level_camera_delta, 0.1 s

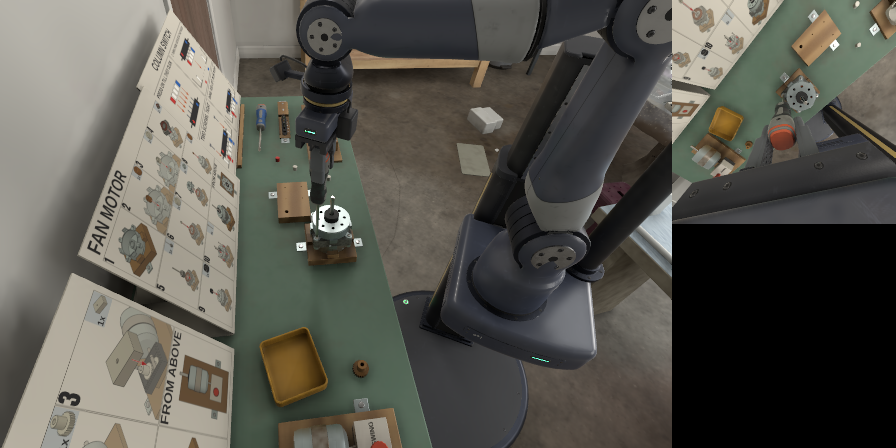R -2 396 476, -1 100 1, 34 -1 94, 30. Base. Camera 652, 4 75 67, 100 -5 0

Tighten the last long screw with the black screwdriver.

R500513498499527499491 B500500500
